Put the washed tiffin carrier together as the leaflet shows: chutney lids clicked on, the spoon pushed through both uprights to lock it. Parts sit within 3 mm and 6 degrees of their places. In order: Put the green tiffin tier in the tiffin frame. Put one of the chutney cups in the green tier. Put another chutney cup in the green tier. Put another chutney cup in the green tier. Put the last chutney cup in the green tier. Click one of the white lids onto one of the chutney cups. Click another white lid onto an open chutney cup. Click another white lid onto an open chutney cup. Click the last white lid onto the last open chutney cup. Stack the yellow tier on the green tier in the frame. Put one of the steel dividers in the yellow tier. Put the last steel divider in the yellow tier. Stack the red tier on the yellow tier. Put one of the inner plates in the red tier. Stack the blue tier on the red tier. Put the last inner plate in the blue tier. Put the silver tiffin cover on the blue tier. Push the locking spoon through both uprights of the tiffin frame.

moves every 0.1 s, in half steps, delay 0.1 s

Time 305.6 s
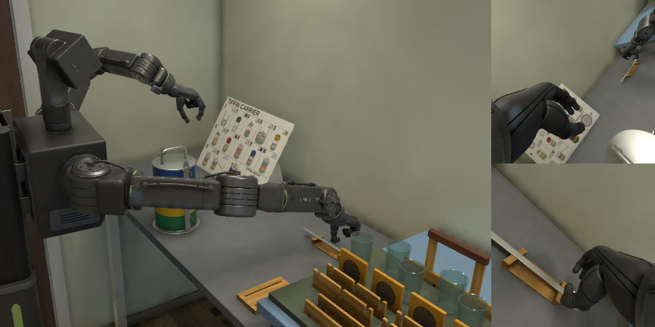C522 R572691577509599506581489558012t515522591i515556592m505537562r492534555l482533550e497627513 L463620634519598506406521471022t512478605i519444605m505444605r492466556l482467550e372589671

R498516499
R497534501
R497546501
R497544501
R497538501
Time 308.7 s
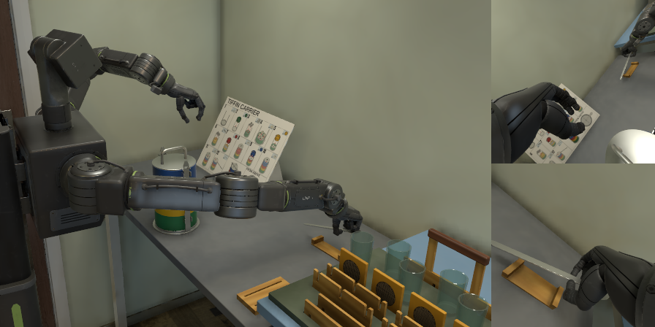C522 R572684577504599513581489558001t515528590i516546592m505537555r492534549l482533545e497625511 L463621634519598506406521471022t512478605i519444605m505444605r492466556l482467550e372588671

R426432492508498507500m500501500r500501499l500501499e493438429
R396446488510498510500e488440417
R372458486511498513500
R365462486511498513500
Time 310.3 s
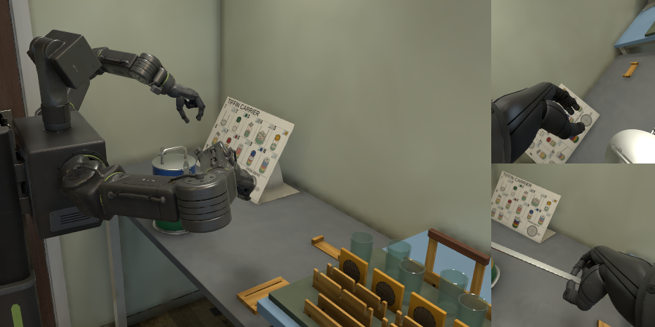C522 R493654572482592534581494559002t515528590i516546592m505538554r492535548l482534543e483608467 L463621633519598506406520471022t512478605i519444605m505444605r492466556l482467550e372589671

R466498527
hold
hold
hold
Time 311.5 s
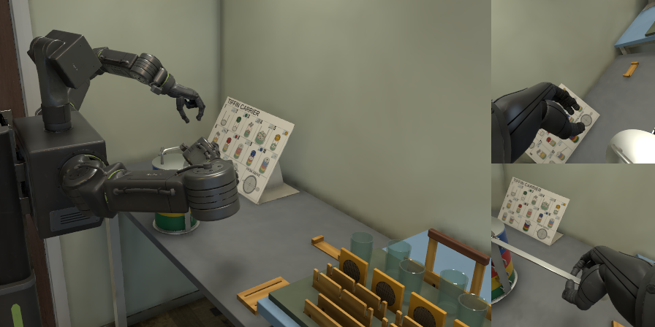C522 R485654578480592535580495559002t516528591i516546592m505538554r492535548l482534543e486606474 L463621634519598506406520471022t512478605i519444605m505444605r492466556l482467550e372589671

R491498508
hold
hold
R497498501
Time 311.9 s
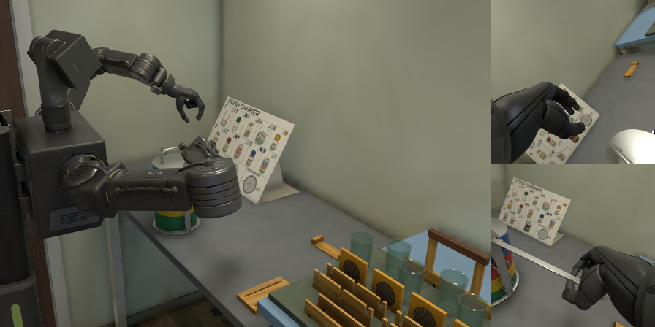C522 R484654580480592535580495559002t516528591i516546592m505538554r492535548l482534543e487605476 L463621634519598506406521471022t512478605i519444605m505444605r492466556l482467550e372589671

hold
hold
R495500501504502493500
R490498506508504486500
R478498522509504484500
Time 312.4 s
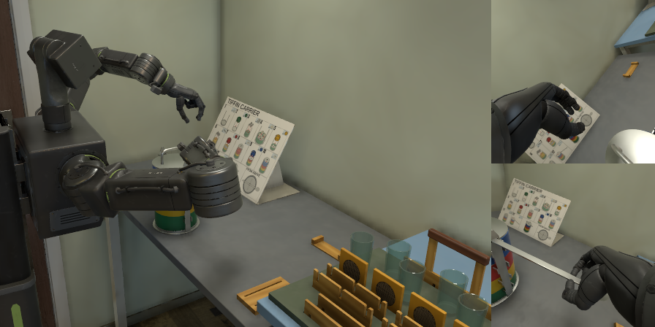C522 R483654580482592536580492559002t516528591i516546592m505538554r492535548l482534543e487605476 L463621634519598506406520471022t512478605i519444605m505444605r492466556l482467550e372589671

R468496539507502488500e522490559
R457498554504500493500e526482580
R453498561
R450498563
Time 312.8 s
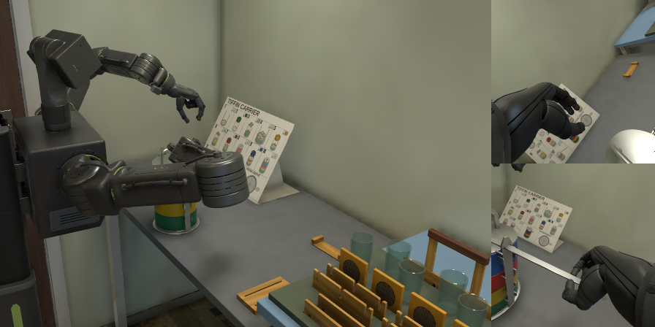C522 R478654587489591539580485558002t516528591i516546592m505538554r492535548l482534543e490604484 L463621634519598506406520471022t512478605i519444605m505444605r492466556l482467550e372589671

R450498563
R451498561500498500500e510488598
R452498560e504486593
R458498552e500488581
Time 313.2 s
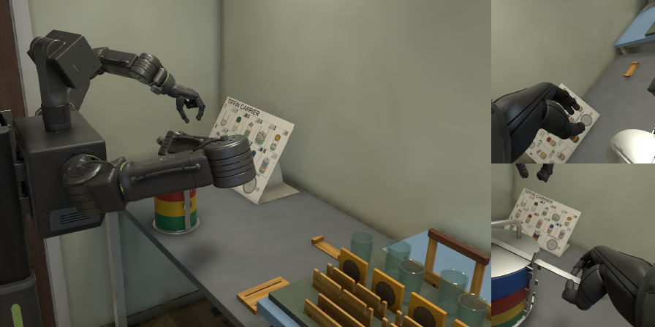C522 R470654598489591539580485558002t516528591i516546592m505538554r492535548l482534543e494602502 L463621634519598506406521471022t512478605i519444605m505444605r492466556l482467550e372589671

R466498543
R479498525
hold
hold
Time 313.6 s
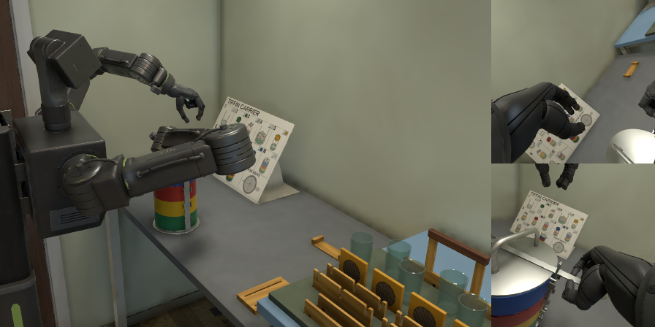C522 R465654606489591539580485558002t516528591i516546592m505538554r492535548l482534543e493600514 L463621634520598506406521471022t512478605i519444605m505444605r492466556l482467550e372589671

hold
hold
hold
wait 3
R501500498
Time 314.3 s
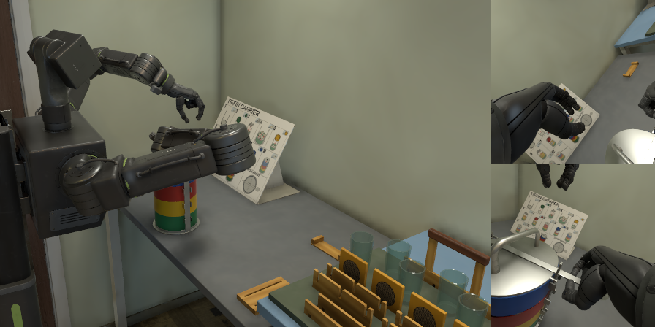C522 R465654606489591539580485558002t516528591i516546592m505538554r492535548l482534543e493600514 L463621634520598506406521471022t512478605i519444605m505444605r492466556l482467550e372589671

hold
hold
R499498497
hold
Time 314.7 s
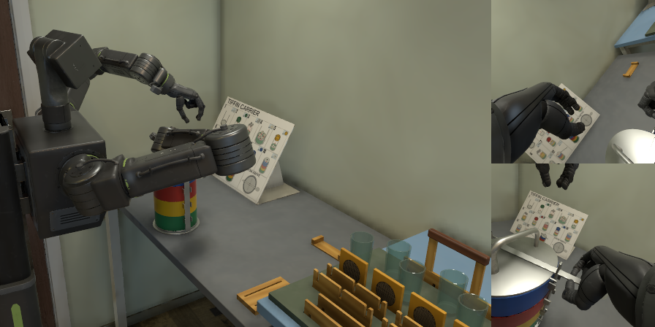C522 R465654606489591539580485558002t516528591i516546592m505538554r492535548l482534543e493600514 L463621634520598506406521471022t512478605i519444605m505444605r492466556l482467550e372589671

R497496498501504498500
R492494498501512498500e492484521
R492494498499514497500e489476526
hold
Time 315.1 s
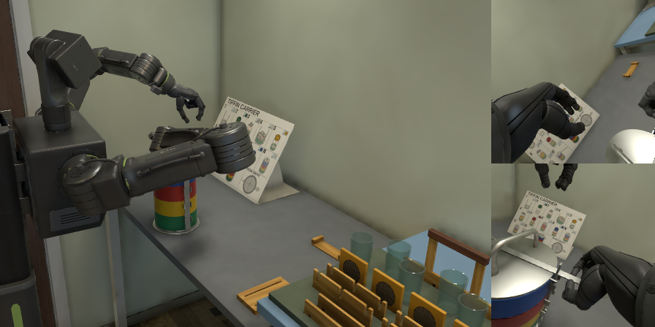C522 R464653606491591540582484555002t516528591i516546592m505538554r492535548l482534543e493600515 L463621634519598506406520471022t512478605i519444605m505444605r492466556l482467550e372589671

hold
hold
hold
R499500497502496501500
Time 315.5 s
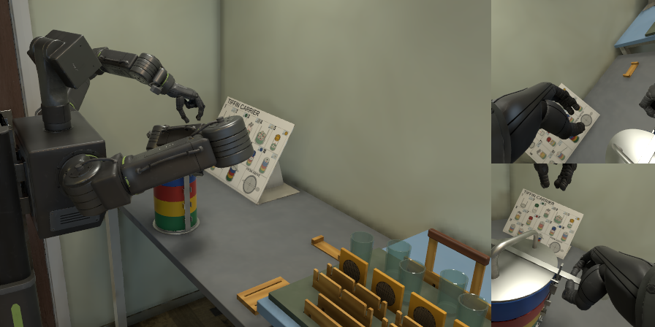C522 R464653606493592540583484553002t516528591i516546592m505538554r492535548l482534543e492597518 L463621634520598506406521471022t512478605i519444605m505444605r492466556l482467550e372589671

R498500499502492501500t500505498
hold
hold
R499498497500498500500
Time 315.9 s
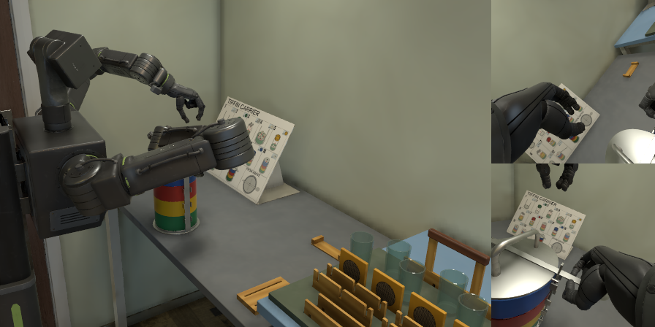C522 R464653606491591540582484556002t515528591i516546592m505538554r492535548l482534543e493598516 L463621634520598506406521471022t512478605i519444605m505444605r492466556l482467550e372589671

hold
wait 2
R498498499
R497498501
R495498504
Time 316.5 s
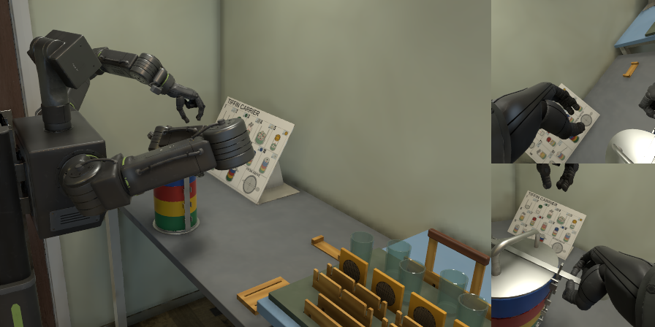C522 R464653606491591540581484556002t515528591i516546592m505538554r492535548l482534543e493598516 L463621634520598506406521471022t512478605i519444605m505444605r492466556l482467550e372589671

R493498505
R492498507
R491500508
R493500505
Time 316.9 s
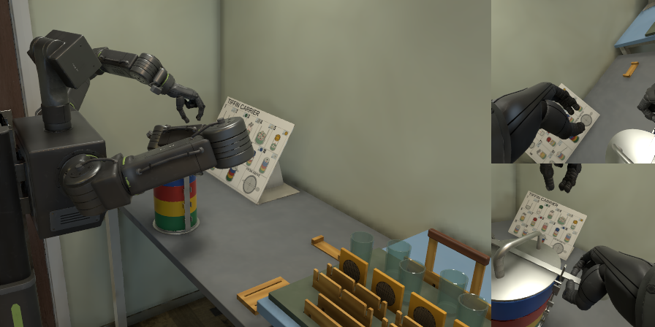C522 R463653607491591540581484556002t515528591i516546592m505538554r492535548l482534543e492598518 L463621634519598506406521471022t512478605i519444605m505444605r492466556l482467550e372589671

hold
hold
hold
Rt500502499i500498499
Rt501500500i500499500
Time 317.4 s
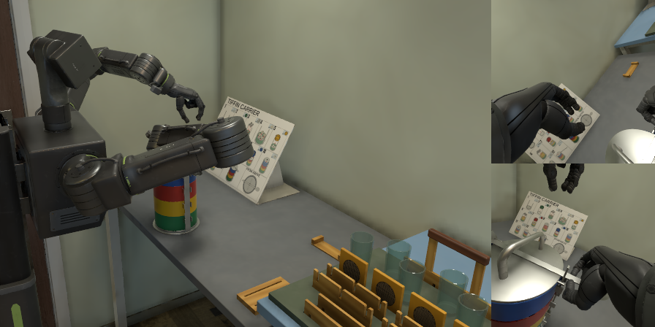C522 R462653608491591540581484556002t515528591i516546592m505538554r492535548l482534543e492598519 L463621634520598506406521471022t512478605i519444605m505444605r492466556l482467550e372589671

R498498499t500499500i500501500
Rt500498500i500502500
Rt500498500i500503500
Rt500497500i500503500
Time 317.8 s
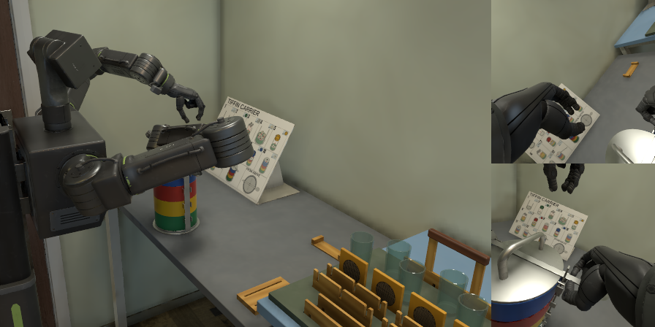C522 R462653608491591540581484556004t515526591i516548592m505538554r492535548l482534543e492598519 L463621634520598506406521471022t512478605i519444605m505444605r492466556l482467550e372589671

Rt499494500i499508500m500499503r500499502l500499502
Rt499497500m500500505r500499504l501498502
Rm500499506r500499503l500499504
hold
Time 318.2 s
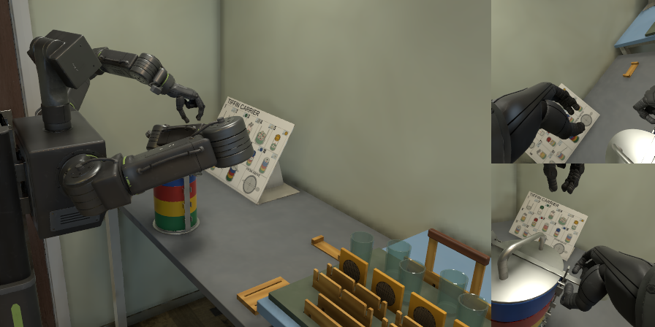C522 R462653608491591540581484556012t515521591i515555592m505537558r492534551l482533545e492598519 L463621634520598506406521471022t512478605i519444605m505444605r492466556l482467550e372589671

R500490496m500500503r500500502l500500502
R505472491m500500502l500500501
R518466481l500500501
R535474463r500500502l500500501e501490434
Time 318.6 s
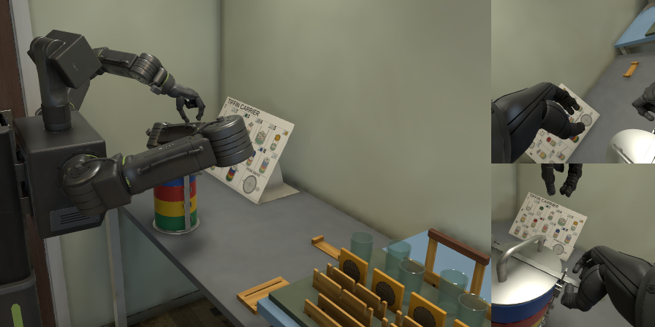C522 R463651607491591540581484556012t514522591i515556592m505537562r492534553l482533548e492597518 L463621634520598506406520471022t512478605i519444605m505444605r492466556l482467550e372589671

R551488448l500500501e503504414
R560496440l501500501e501510403
R556506447r500500501l501500501
R543518458
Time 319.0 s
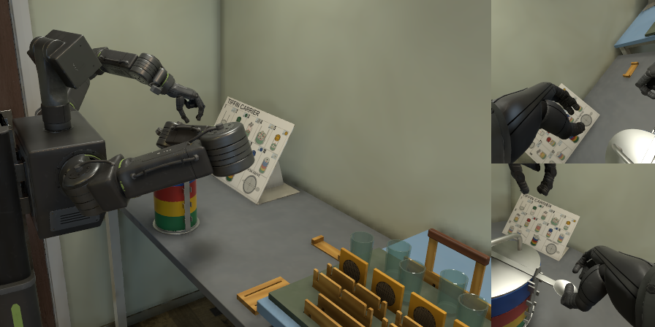C522 R472649599490591540581484556012t514522591i515556592m505537562r492534555l482533549e492597505 L463621634520598506406521471022t512478605i519444605m505444605r492466556l482467550e372589671

R524524479l500500501 L498498499
R503524499
R489518515
R482510524
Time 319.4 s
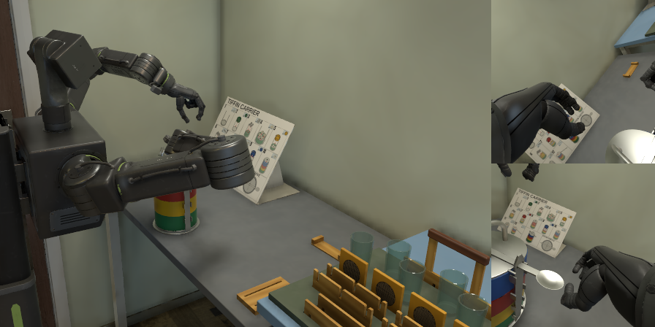C522 R476652596490591540581484556012t514522591i515556592m505537562r492534555l482533550e493600497 L463621634519598506406521471022t512478605i519444605m505444605r492466556l482467550e372589671

R478502526
R480498523
R484498516
hold
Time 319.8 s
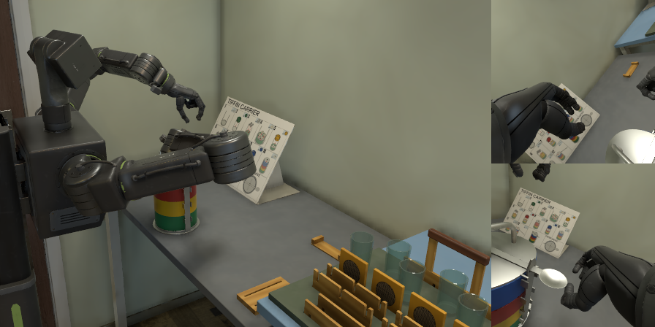C522 R473653600491591539581484556012t514522591i515556592m505537562r492534555l482533550e494601504 L463621634519598506406521471022t512478605i519444605m505444605r492466556l482467550e372589671

hold
hold
hold
R512496479e497496473
R528494460e495498441
